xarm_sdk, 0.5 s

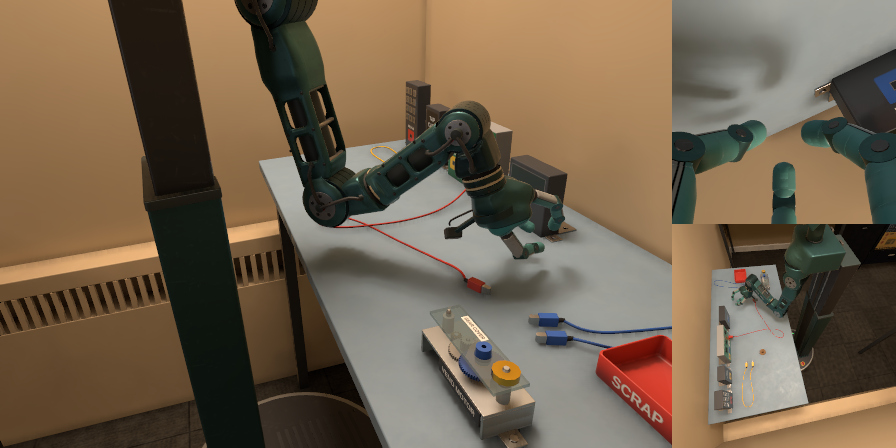R 424 -245 64, 77 6 -64, 51 54 67, 32, tips 0 -24 153, 21 12 153, -21 12 152. Base. Camera -129 -820 461, 29 85 -44, 93 -35 -6
arm.set_servo_cartesian([423.7, -245.1, 64.2, 133.6, 22.6, 114.5])
arm.set_gripper_position(182)
arm.move_thumb(0.0, -24.2, 152.8)
arm.move_index(20.7, 12.0, 152.5)
arm.move_middle(-20.9, 12.1, 152.3)
base.move(0.0, 0.0, 0.0)

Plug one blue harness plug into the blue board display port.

arm.set_servo_cartesian([405.8, -328.3, 58.1, 159.2, 9.9, 153.5])
arm.set_gripper_position(180)
arm.move_index(20.3, 11.6, 152.6)
arm.move_middle(-20.7, 12.4, 153.1)
